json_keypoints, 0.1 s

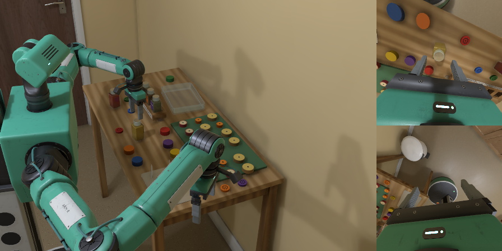R 502 -401 285, 0 0 -100, -56 -83 0, 110. L 387 363 137, -1 -1 -100, -37 93 0, 64. Base. Camera 263 -1279 1154, 18 81 -55, 98 -21 1
{"right": {"points": [502.2, -401.8, 404.7, 537.9, -347.4, 284.8, 465.6, -455.4, 284.7]}, "left": {"points": [388.1, 364.0, 256.9, 372.0, 402.2, 136.8, 402.9, 324.5, 137.0]}, "base": [0.0, 0.0, 0.000]}

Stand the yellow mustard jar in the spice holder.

{"right": {"points": [502.1, -401.6, 404.7, 537.9, -347.4, 284.7, 465.6, -455.4, 284.7]}, "left": {"points": [388.7, 364.8, 239.2, 372.4, 403.2, 119.1, 403.5, 325.1, 119.3]}}
